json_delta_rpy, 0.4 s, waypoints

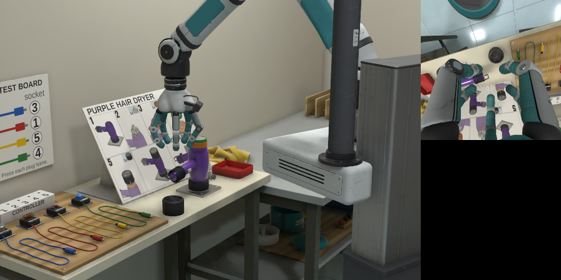R 532 223 197, 1 1 -100, 75 66 1, 62, tips 0 -39 146, 37 -12 146, 24 32 146, -22 30 146, -37 -12 146. Camera -1032 1162 706, 80 -54 -27, -56 -83 0

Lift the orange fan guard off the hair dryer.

{"arm": {"position": {"x": 89.5, "y": -124.0, "z": 3.2}, "rotation": {"roll": -0.1, "pitch": 0.5, "yaw": 3.1}, "thumb": {"thumb_x": 0.0, "thumb_y": -1.2, "thumb_z": 1.5}, "index": {"index_x": 0.6, "index_y": -0.1, "index_z": 1.1}, "middle": {"middle_x": -0.7, "middle_y": -0.6, "middle_z": 1.1}, "ring": {"ring_x": -0.3, "ring_y": 1.5, "ring_z": 1.1}, "little": {"little_x": -0.6, "little_y": -0.1, "little_z": 1.1}}}
